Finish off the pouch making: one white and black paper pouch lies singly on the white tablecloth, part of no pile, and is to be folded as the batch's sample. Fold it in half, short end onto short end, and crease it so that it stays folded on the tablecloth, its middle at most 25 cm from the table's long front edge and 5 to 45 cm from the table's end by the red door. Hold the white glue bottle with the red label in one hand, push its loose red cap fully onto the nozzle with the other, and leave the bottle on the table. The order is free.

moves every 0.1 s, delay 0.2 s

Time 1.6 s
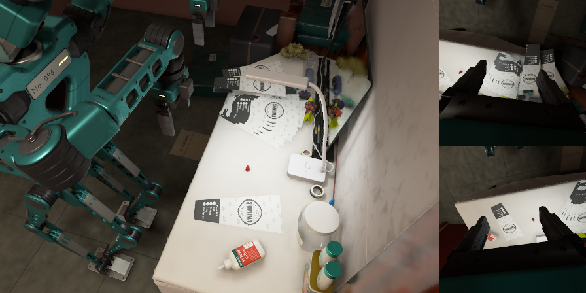C552 R472642382500600500528500596094e435598319 L488638467500600500528500596094e433586516

hold
L500500501
L501501503
L501502507499500499500
L502504512498501499500e493509509
L502506517497502499500e491511510
L502509519496502499500e489515512
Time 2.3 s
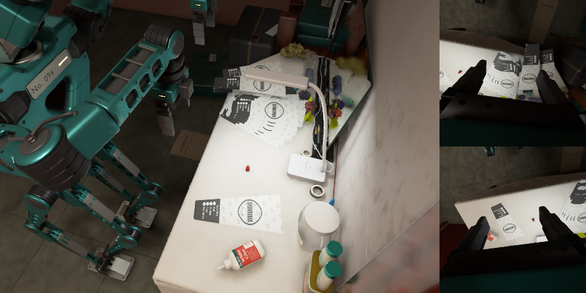C552 R472642382500600500528500596094e435598319 L488638469501600499528501596094e433587518

L502512520496503499500e489520514
L502516519495504499500e490524514
L502520517494506499500e492529513
L503524512494509498500e493533512
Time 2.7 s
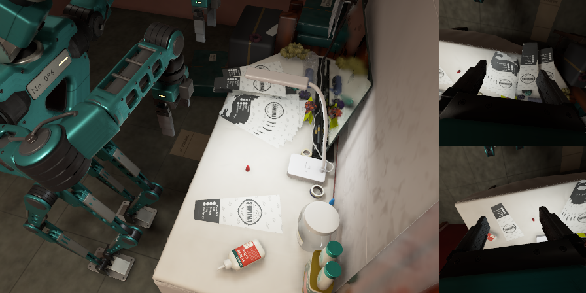C552 R472642382500600500528500596094e435598319 L489642477502600493532506595094e428594523

L503528506493511498500e497536509
L504530499493513499500e503538505
L505531490494516498500e509538501
Re500500500 L506531482494518497500e512538497
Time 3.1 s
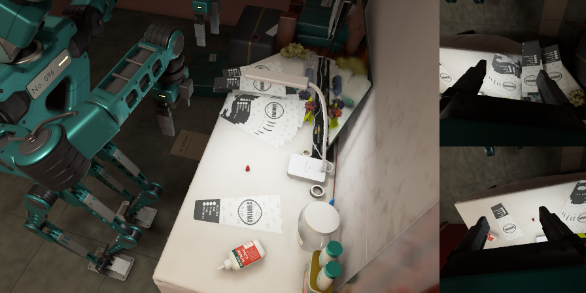C552 R472642382500600500528500596094e435598319 L490652482503598482544514589094e425609528

L507529474494520497500e518537492
L509526466495522496500e522533488
L509522461496524495500e524527485
L508517459497524494500e526521482
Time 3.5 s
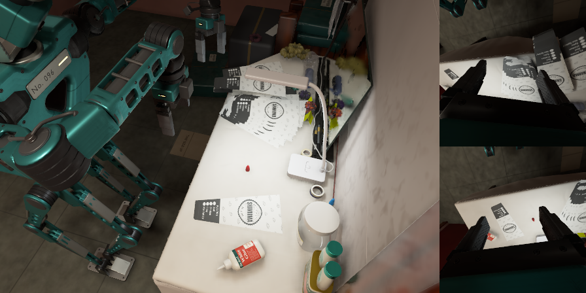C552 R472642382500600500528500596094e435598319 L493666474500596472567520571094e431626527

L507513458499524494500e527516480
L506510459500523493500e526513479
L505506462501522493500e524510479
L504503465501520493500e522503481
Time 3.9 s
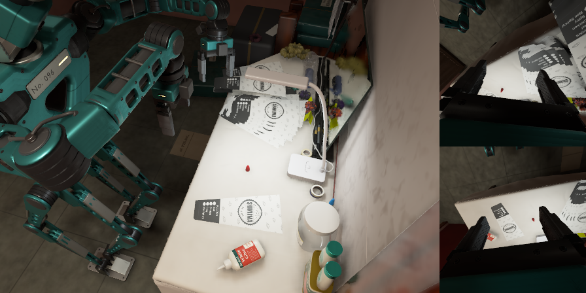C552 R472642382500600500528500596094e435598319 L497674456497595469590516540094e442636519

L504501470501517494500e519500483
L503500476502514494500e515501485
L501500482502511495500e512500487
L500499487501508497500e508498492
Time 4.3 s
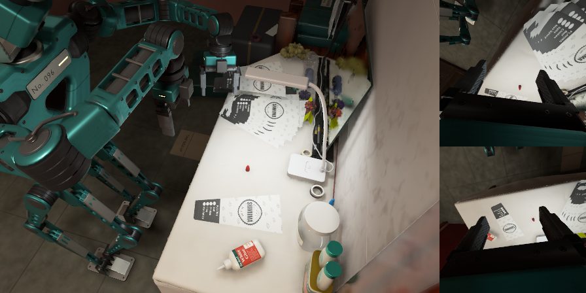C552 R472642382500600500528500596094e435598319 L499676440498596472599506510094e453639510

L501499493500505498500e504498496
L501500497
L500501500500500500500
hold
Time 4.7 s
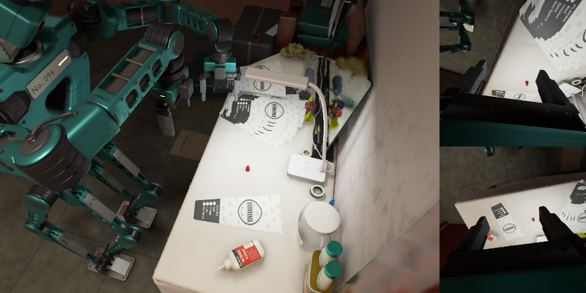C552 R472642382500600500528500596094e435598319 L500676434499597474600500497094e456638506

L500500500
R501500499501501500500 L500501499
R503503493503509500500 L499507493
R507507487507517501500 L499514486500500500493
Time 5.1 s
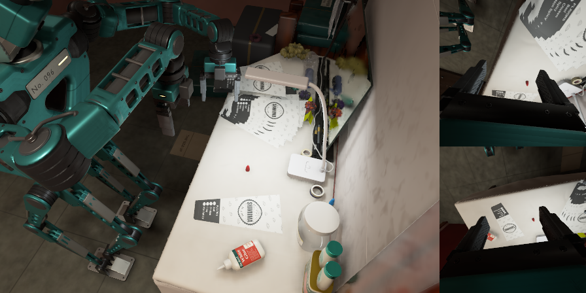C552 R472642382500600500528500596094e435598319 L500676434499597474600500497094e456638506

R511511480511525501500 L500519480
R513513476513531501500 L502520478500500500483
R513514475513533501500 L503516480
R514514475513533501497 L503511484500500500473
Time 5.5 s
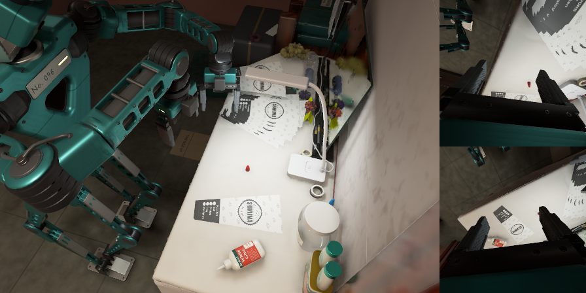C552 R476646375501599513556489582094e433602311 L500682427499597474600500497094e458641503

R515514474513533501500 L504508487
R516515473514533501494 L505506488500500500463
R516516472514533501500 L505506488
R516517472513533501494e478512479 L504506488500500500470
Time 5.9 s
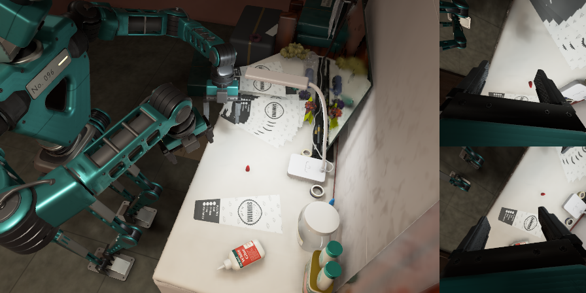C552 R483652364510595531588477541088e425609298 L501687420499597474600500497082e461645496

R516517472513533501500 L506505488
R517518471513533501496 L508505485500500500478
R518521468513533501500 L510506481
R518523466513533500497 L512507478500499500491
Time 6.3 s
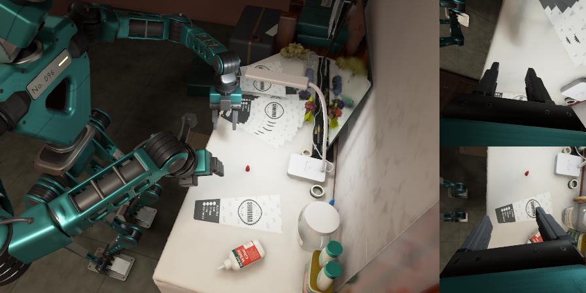C552 R490660351527587540596476487078e415616289 L504690415499597474600500497046e464647491

R518524466513531500500 L514507476
R518526465512528501500 L515507474
R517526466510525501500 L516506474
R516526468508522501500 L516504475
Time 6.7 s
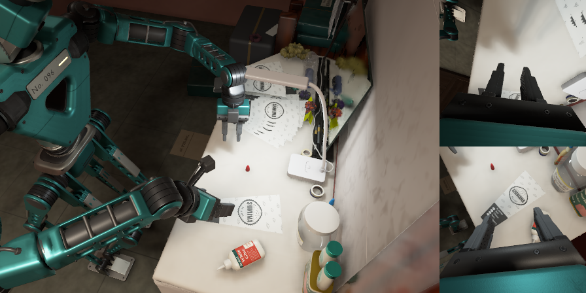C552 R499670336546580539578485439075e407623283 L510693405499597475600501498033e468648481

R515526469507519500500 L516504476
R514526471507517500500 L516504477
R511521476505514500500 L512504481
R508514483503510500500 L509502486
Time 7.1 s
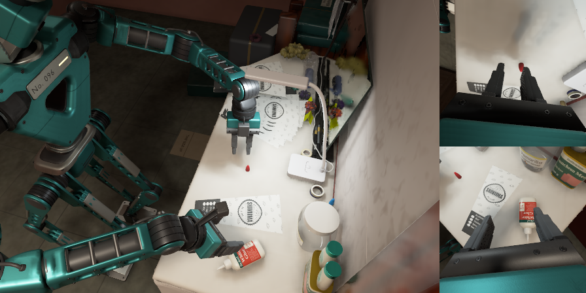C552 R506682322557575533554496416075e405629282 L517695394498597475600501498033e472648467

R504507491502505500500 L505501493
hold
hold
hold
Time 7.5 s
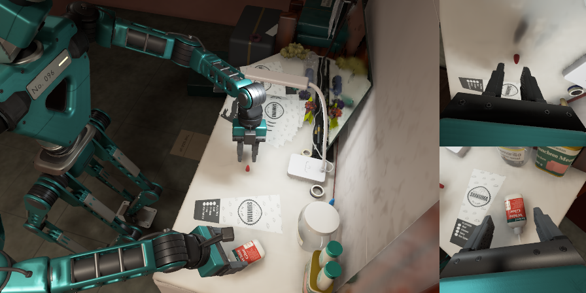C552 R509687315560574529543500410075e405633283 L520696389499597475600501498033e473647459

R504510501 L501505500
R508520501499500500497 L501511499499500499500
R511526502 L502516498
R512527503 L502517499500501500495e499502496
R511526504500500500497 L501516499
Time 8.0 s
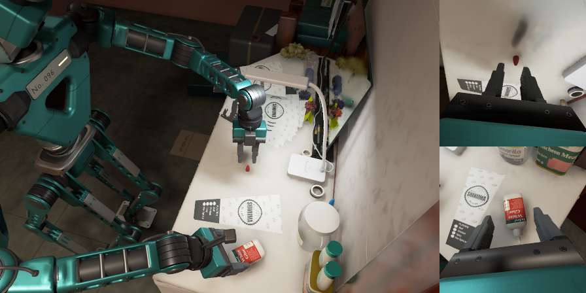C552 R511692316560574529543500410075e407635284 L520698388500597474600500498033e472648459

R509522503500500500496 L500513500500500500494
R506516503 L500510500
R505511502 L500507500
hold
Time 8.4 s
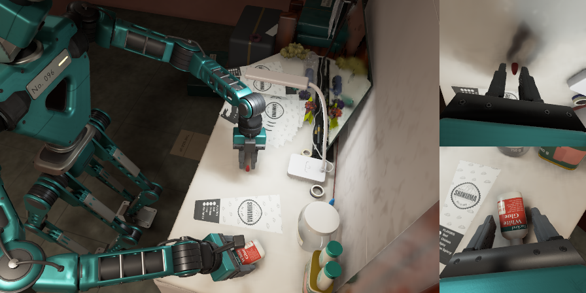C552 R515703317560574529543500410068e413641290 L521705388499597474600500497027e472650457

L500501500
R500499500
R500500500500500500460 L500500500500500500474
R500500500500500500460
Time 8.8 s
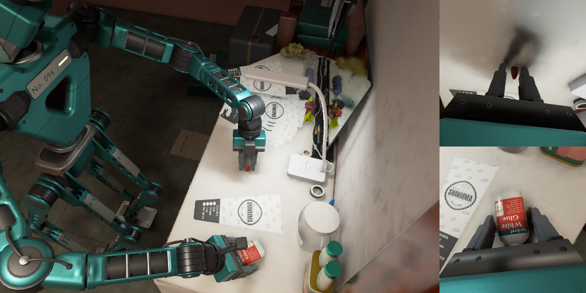C552 R517706318560574529543500410068e414643291 L521707388499597474600500497027e471650457

R500500500500500500460
R500500500500500500460
R500500500500500500460
R500500500500500500490
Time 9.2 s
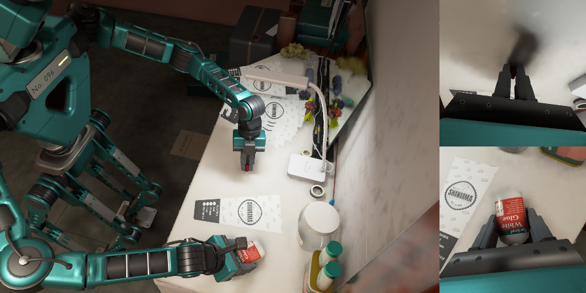C552 R517706318560574529543500410051e414643291 L521707388499597474600500497012e471650457

R500500500500500500490
R500500500500500500490
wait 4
R498491501501502501500 L499492500
R495482503503504503500e498484493 L496483501
R491474505508509505500 L486476502
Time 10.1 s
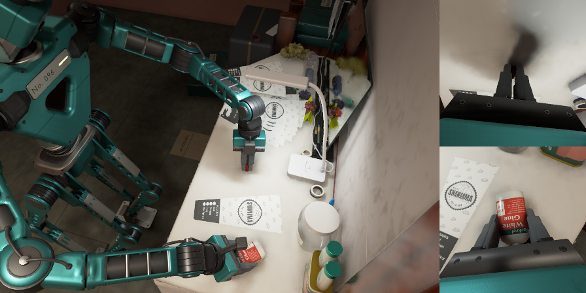C552 R516706318560575529543500410050e414643291 L521707388499597474600500497011e471650457

R488474507512514508500 L475476503
R487481508515519510500 L464482504
R487490508518522512500 L457487504
R487496507520524513500 L456485500
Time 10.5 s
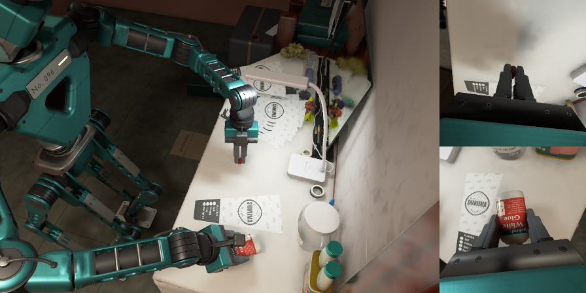C552 R512695320558576529526516405050e412635287 L513697389500597474600499497011e472649463

R487498507521524513500 L460480495
R488498508520524513500 L470475488
R488498508520524514500 L480471481
R488499508520524514500 L486469476
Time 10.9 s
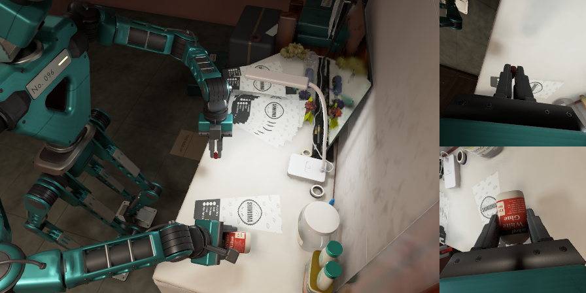C552 R506693324553578532486546412050e409633285 L495689388500597474600499497011e470650471

R488499507520524513500 L489469475e508484477
R488498508520524513500 L490472473
R488498508520523513500 L491476469
R488499508520523513500 L492482463
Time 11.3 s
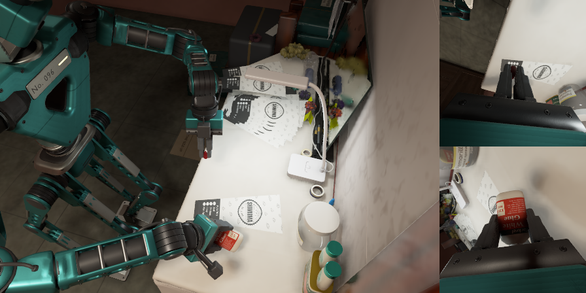C552 R501693327550578537447561442050e406632284 L489675378500597474600500497011e473645462

R488498507520524513500 L493488459
R488498507520524514500e491496495 L494495458
R488498508520524514500 L495500456
R489497508520524513500 L496502456
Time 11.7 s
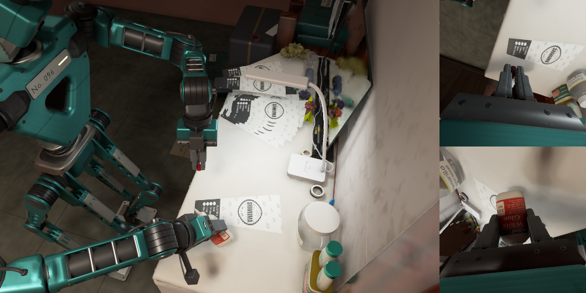C552 R496692330548576543420559485050e403632282 L485668361499597474600500497011e474639446

R489498507520524513500 L497501457
R489499508520523513500 L497501465
R489500508520523513500 L498501476
R488503508520524514500 L499500488
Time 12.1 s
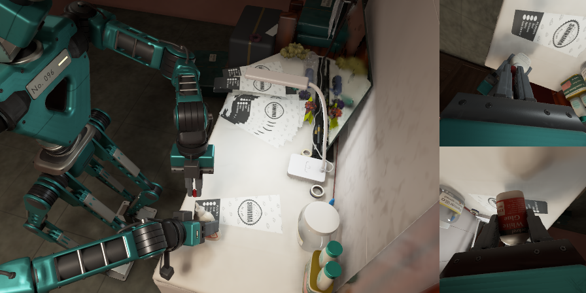C552 R490691334550572548413538532050e399631279 L484669342499597475600500497011e470635428

R487506508519523513500 L500500496
R489508507514517510500
R492509505509511506500
R496506502505505503500
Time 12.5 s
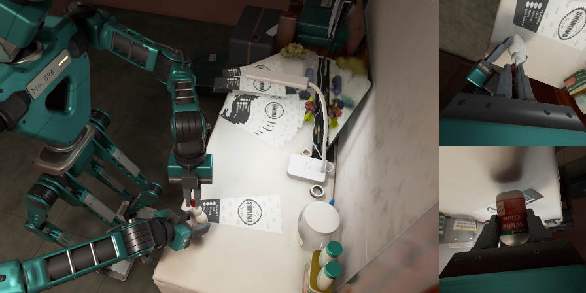C552 R485693337553568551426507567050e395631278 L483669337499597474600500497011e467634421

hold
R501499500500500500500
hold
hold
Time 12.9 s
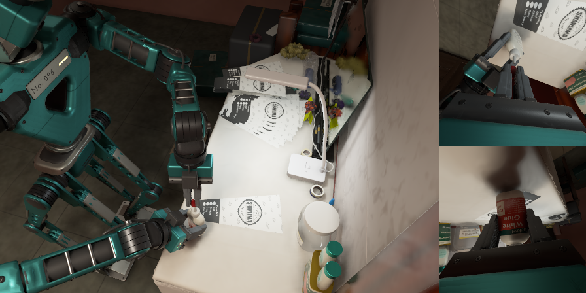C552 R484695338554567551431500572050e393632278 L483669337499597474600500497011e467634421

R500500500
R500502500
R500504500
R500504500
R500505500
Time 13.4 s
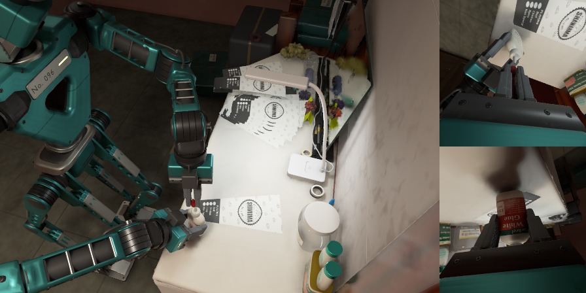C552 R484696338554567551431500572050e394632278 L483669337499597474600500497011e467634421

R499505499
R499505499
R500500500
hold
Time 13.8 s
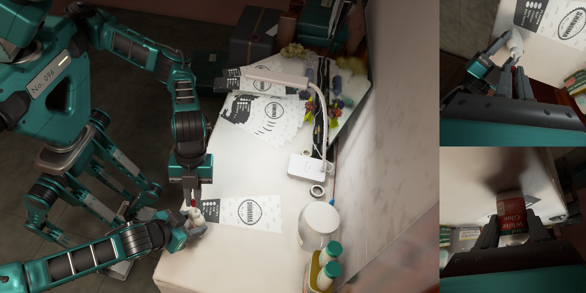C552 R484697338554567551431500572050e394633278 L483669337499597474600500497011e467634421

hold
hold
hold
hold
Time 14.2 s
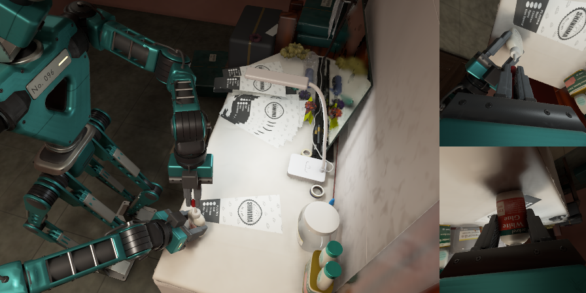C552 R484697338554567551431500572050e394633278 L483669337499597474600500497011e467634421

R499500499 L501504500
L501508501
L501511501
L501513501
L501513500
L500512500
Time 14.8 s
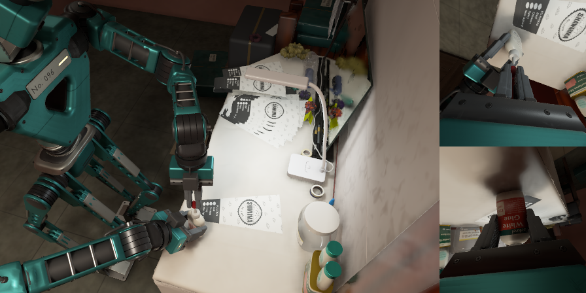C552 R484697338554567551431500572050e394633278 L484672337499597474600500497011e467635422

L500510500
L500507500
L500504500
hold
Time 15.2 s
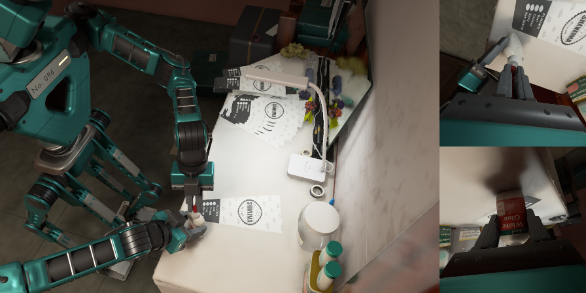C552 R484697338554567551431500572050e394633278 L484678337499597474600500497011e467638422

hold
hold
L500501500
L500504500
L500507500
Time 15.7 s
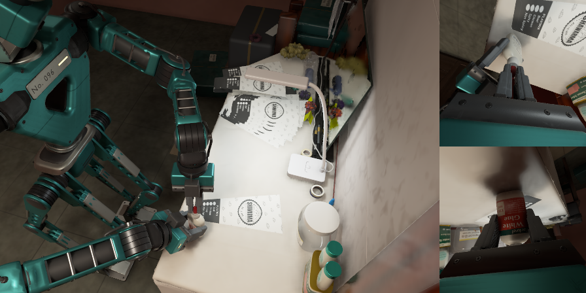C552 R484697338554567551431500572050e394633278 L484679337499597474600500497011e467639422

L500507500
L501509500
L501511500
L501512501
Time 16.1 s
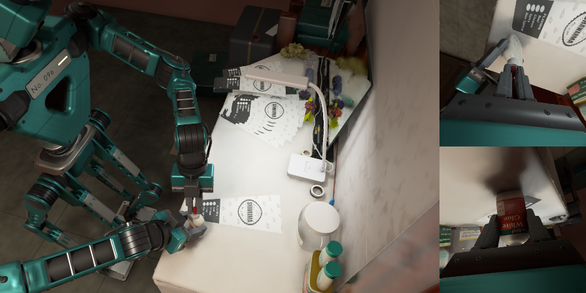C552 R484697338554567551431500572050e394633278 L484679337499596473600500497011e466639422

L501513501
L502514501
hold
hold
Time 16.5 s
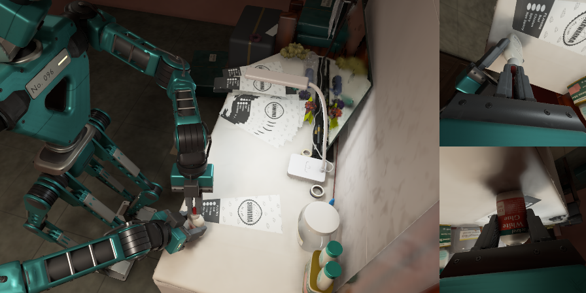C552 R483697338554567551431501572050e394633278 L483680337499596472600500497011e467640423

L502513501
R501500500500500500500
hold
hold
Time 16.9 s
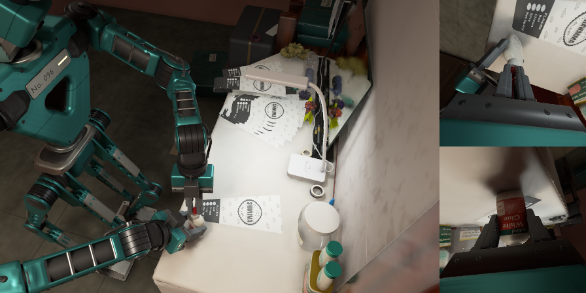C552 R483697338554567551431500572050e394633278 L483680337499596472600500497011e466640423

L501503500501500500500
L501505501502500500517
L501503500
L501500500
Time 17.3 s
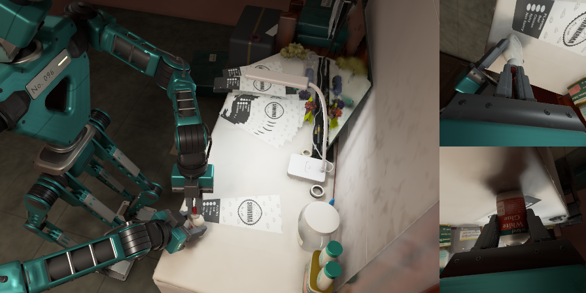C552 R484697338554567551431500572050e394633278 L484680337499596473600500497011e466640423

hold
hold
hold
R500500500
